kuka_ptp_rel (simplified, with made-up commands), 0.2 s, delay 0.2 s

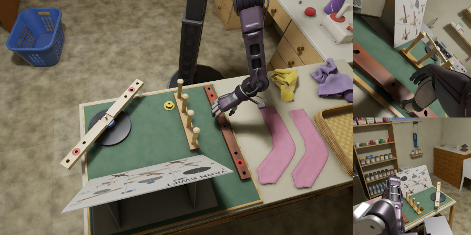R joints 2 109 -67 84 93 -57 141, 102 -648 902, 0 0 -100, -89 -45 0, 49, tips 13 9 104, 18 70 106, 3 70 105, -11 70 102, -23 72 91. Torso joints 700. Base. Camera -26 -1155 1678, -6 51 -86, 98 19 4

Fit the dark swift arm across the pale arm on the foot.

PTP_REL {A1 -0.57, A2 -2.20, A3 0.40, A4 -1.06, A5 -1.80, A6 0.08, A7 1.94}
GRIP(46.5)
SET_thumb({thumb_x 0.0, thumb_y -4.9, thumb_z 0.0})
SET_index({index_x 0.0, index_y 0.7, index_z 0.0})
SET_middle({middle_x 0.0, middle_y 1.0, middle_z 0.0})
SET_ring({ring_x 0.0, ring_y -1.2, ring_z 0.1})
